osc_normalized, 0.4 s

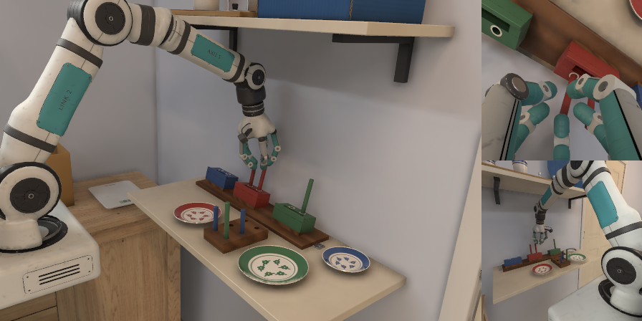R 677 14 154, 22 -1 -97, 38 92 8, 28, tips 0 -22 146, 21 -7 146, 12 18 147, -13 18 147, -21 -7 147. Base. Camera -74 -838 534, 59 74 -32, 79 -61 4

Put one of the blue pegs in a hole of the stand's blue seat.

[-0.450, -0.350, -0.020, 0.038, 0.166, -0.295, 0.65, 0.000, 0.000, 0.000, 0.000, 0.000, 0.000, 0.000, 0.000, 0.000, 0.000, 0.000, 0.000, 0.000, 0.000, 0.000, 0.000, 0.000, 0.000]
